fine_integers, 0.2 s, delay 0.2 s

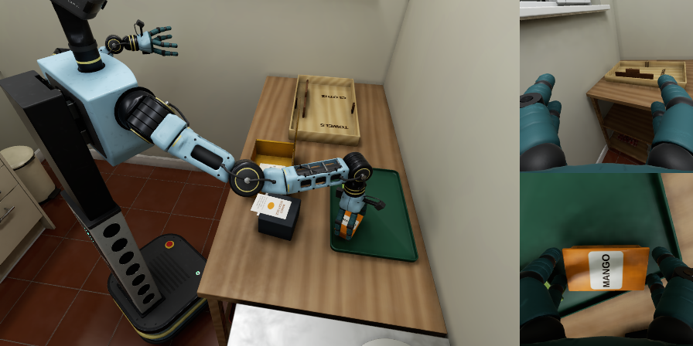R 422 -675 890, 2 -14 -99, -99 -14 0, 103, tips 19 -59 131, 19 60 131, -19 59 131, -19 -59 131. L 485 290 1192, 90 -43 -7, -44 -88 -20, 112, tips 19 66 131, 19 -66 131, -19 -66 131, -19 66 131. Base. Camera -221 -877 1679, 53 49 -69, 68 -73 0
42227,-67457,88974,23013,-19966,1599,10261,1857,-5928,13126,1857,5953,13117,-1857,5938,13130,-1857,-5922,13130,48499,28967,119225,20724,-6968,20198,11170,1856,6612,13103,1857,-6614,13101,-1857,-6614,13101,-1857,6616,13100,0,0,0

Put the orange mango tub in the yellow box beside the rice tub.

42226,-67447,88394,23011,-19947,1612,8023,1858,-4667,13296,1857,4105,13356,-1857,4137,13395,-1857,-4154,13372,48496,28963,119227,20710,-6966,20216,11170,1856,6612,13103,1857,-6616,13100,-1857,-6616,13100,-1857,6616,13100,-1,27,0
